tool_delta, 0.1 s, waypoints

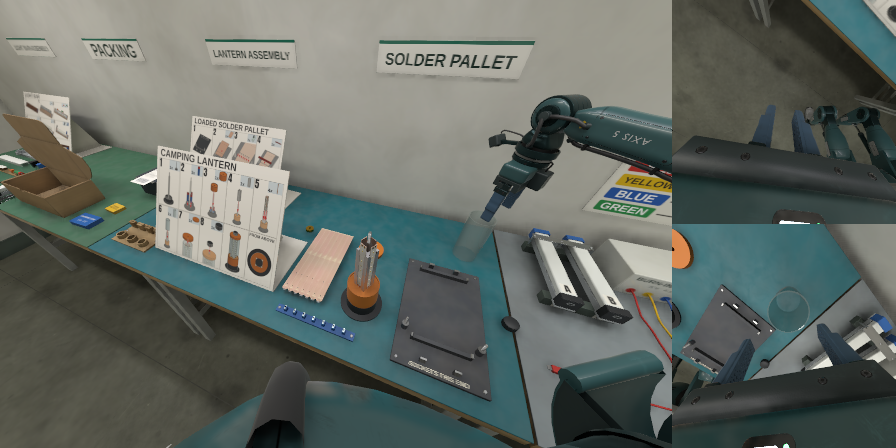R 386 315 431, -4 100 2, 83 3 56, 88. L -506 283 131, 1 98 17, 100 -1 0, 25. Base. Camera 1279, 0 64 77, 100 0 0

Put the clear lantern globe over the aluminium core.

R528516509499497517500 L499500500500500499500 B500500500
